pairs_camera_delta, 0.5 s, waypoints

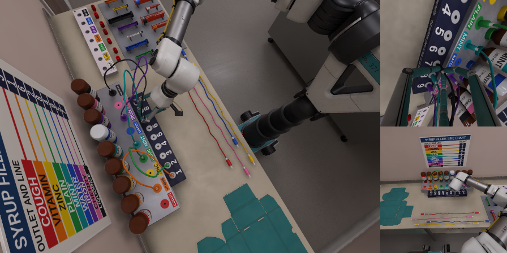R -194 -40 728, -60 39 70, -73 9 -68, 8, tips 0 -17 199, 5 3 200, -7 4 200. Base. Camera 784, 7 -26 -96

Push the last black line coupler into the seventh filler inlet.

position x=+2 y=+3 z=+14 grip=+16 thumb thumb_x=+0 thumb_y=+23 thumb_z=-9 index index_x=-27 index_y=-17 index_z=-15 middle middle_x=+27 middle_y=-16 middle_z=-15 | base forward=+0 left=+0 turn_left=+0.0
